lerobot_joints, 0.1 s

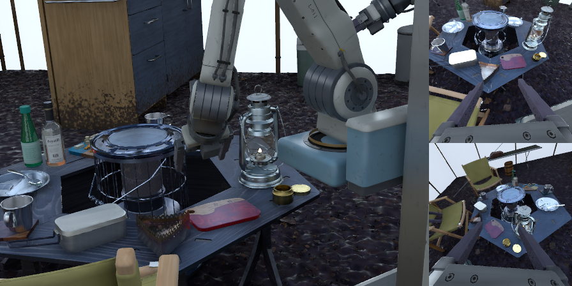R joints 18 -2 140 79 54 70, 637 -95 720, 50 68 -54, 66 -70 -27, 80. L joints 85 22 145 64 51 27, 467 385 564, 68 -24 -69, -22 -97 12, 80. Torso joints 315. Camera -502 887 980, 83 -46 -33, -50 -87 -5
{"right_j1.pos": 17.8, "right_j2.pos": -1.5, "right_j3.pos": 139.9, "right_j4.pos": 79.1, "right_j5.pos": 54.5, "right_j6.pos": 69.6, "right_grip.pos": 100, "left_j1.pos": 85.0, "left_j2.pos": 21.7, "left_j3.pos": 144.6, "left_j4.pos": 64.2, "left_j5.pos": 50.8, "left_j6.pos": 26.9, "left_grip.pos": 100, "t1.pos": 315.1}

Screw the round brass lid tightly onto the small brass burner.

{"right_j1.pos": 19.8, "right_j2.pos": 9.4, "right_j3.pos": 141.9, "right_j4.pos": 85.7, "right_j5.pos": 56.3, "right_j6.pos": 53.7, "right_grip.pos": 100, "left_j1.pos": 66.2, "left_j2.pos": 18.4, "left_j3.pos": 144.8, "left_j4.pos": 63.1, "left_j5.pos": 42.4, "left_j6.pos": 38.6, "left_grip.pos": 100, "t1.pos": 315.1}
